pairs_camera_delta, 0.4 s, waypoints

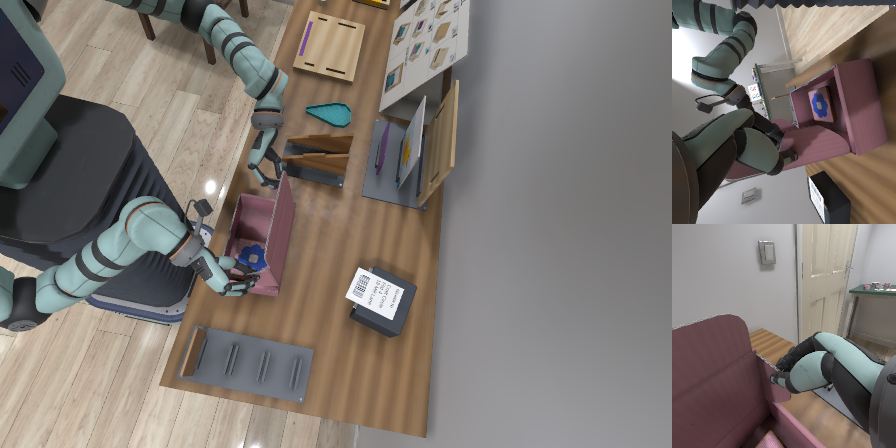R -160 99 678, 64 10 76, 26 90 -34, 0, tips 14 35 104, 18 45 105, 4 44 105. L -124 -88 761, 49 74 47, 64 -67 38, 0, tips 14 -33 102, 17 -43 104, 3 -42 103. Base. Camera 840, 14 -38 -91

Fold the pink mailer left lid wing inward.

R: position x=-14 y=-10 z=+18 rotation rx=-0.4 ry=+5.8 rz=+7.0 thumb thumb_x=+4 thumb_y=+31 thumb_z=-19 index index_x=-2 index_y=-21 index_z=-12 middle middle_x=+0 middle_y=-13 middle_z=-7 | L: position x=-21 y=+14 z=+9 rotation rx=-0.6 ry=-0.7 rz=-6.5 thumb thumb_x=+3 thumb_y=-29 thumb_z=-16 index index_x=-2 index_y=+21 index_z=-13 middle middle_x=+1 middle_y=+5 middle_z=-3 | base forward=+1 left=+1 turn_left=-0.1
